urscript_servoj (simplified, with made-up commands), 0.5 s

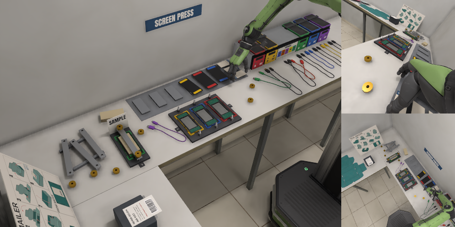R joints -59 78 73 26 78, 232 -562 49, -7 12 -99, 99 9 -6, 84, tips 15 -3 124, 24 96 125, 6 97 125, -10 40 66. Torso joints 802. Base. Camera 1258 428 1128, -37 -61 -70, -85 53 -1
servoj([-1.0254, 1.3643, 1.2795, 0.4475, 1.3654])
rq_move(31)
set_thumb([0.015, -0.003, 0.124])
set_index([0.024, 0.096, 0.125])
set_middle([0.006, 0.097, 0.125])
set_ring([-0.010, 0.040, 0.066])
set_torso([0.802])
set_base([0.000, 0.000, 0.0000])

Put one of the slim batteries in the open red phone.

servoj([-0.9773, 1.2656, 1.1484, 0.5130, 1.2814])
set_base([0.000, 0.000, 0.0005])
